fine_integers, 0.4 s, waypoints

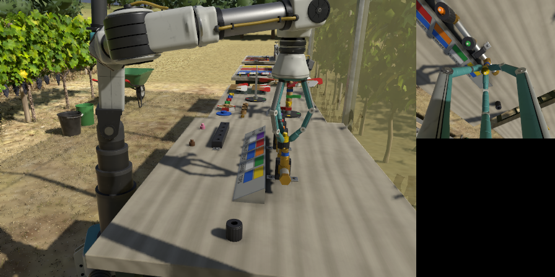R 461 -552 133, 0 1 -100, 1 -100 -1, 16, tips 0 -15 199, 12 7 199, -12 7 199. Base. Camera 103 -1269 387, 21 93 -31, 98 -22 0
46127,-55188,13320,-31316,-220,35,1637,0,-1534,19880,1206,698,19866,-1248,735,19914,0,0,0

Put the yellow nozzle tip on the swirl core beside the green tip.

46263,-55504,13254,-31387,-370,-24,152,0,-847,19690,476,211,19596,-423,166,19610,8,-76,1
